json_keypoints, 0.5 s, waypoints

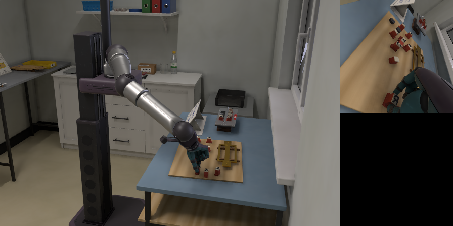R 555 -361 35, 23 -2 -97, 10 99 0, 9, tips 15 30 124, 15 64 126, 6 44 74, -10 40 66, -22 39 59. Base. Camera 750 -1660 750, -22 91 -34, 97 24 1
{"arm": {"points": [528.4, -358.0, 151.8, 554.0, -375.1, 34.9, 556.9, -346.7, 34.9], "thumb": [15.1, 30.2, 124.4], "index": [15.4, 63.9, 125.6], "middle": [6.0, 43.7, 73.7], "ring": [-9.8, 40.2, 65.8], "little": [-21.7, 39.3, 59.1]}, "base": [0.0, 0.0, 0.000]}

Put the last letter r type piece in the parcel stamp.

{"arm": {"points": [528.9, -356.0, 172.9, 554.6, -368.8, 56.0, 556.9, -349.0, 56.0], "thumb": [16.0, 45.3, 119.9], "index": [17.7, 48.8, 121.2], "middle": [6.1, 43.9, 68.2], "ring": [-9.8, 40.2, 60.2], "little": [-20.1, 40.3, 54.8]}, "base": [0.0, 0.1, 0.000]}
